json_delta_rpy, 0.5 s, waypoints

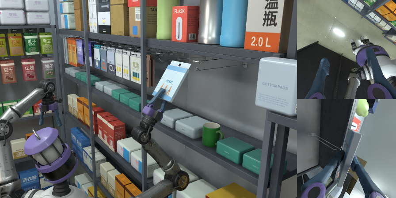R 276 -401 1756, 41 -40 82, -58 58 57, 12. L 409 259 1508, 0 0 -100, 0 -100 0, 100. Camera -915 -602 2073, 94 21 -27, 22 -98 0

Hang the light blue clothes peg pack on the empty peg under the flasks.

{"right": {"position": {"x": -29.6, "y": -58.1, "z": -1.3}, "rotation": {"roll": 0.1, "pitch": -0.5, "yaw": -0.5}, "grip": 0.00}, "left": {"position": {"x": -0.1, "y": 0.4, "z": 0.0}}}
